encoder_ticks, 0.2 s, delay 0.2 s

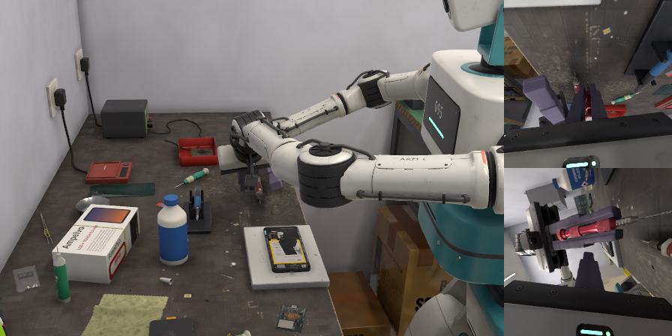R joints 47 64 -70 80 -13 77 1, 422 -200 90, -5 100 -5, -39 -7 -92, 0. L joints 82 -11 -92 58 98 -48 -13, 490 -270 52, 6 -63 -77, 97 21 -10, 11. Torso joints 274. Base. Camera 432 973 646, 3 -91 -41, -100 -4 1
2578,2781,1257,2962,1901,2929,2065,0,2985,1927,1001,2704,3161,1500,1904,11,274,0,0,2048

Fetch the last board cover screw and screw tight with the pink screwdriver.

2578,2781,1257,2962,1901,2928,2065,0,2991,1942,1004,2726,3159,1497,1913,0,274,0,0,2048
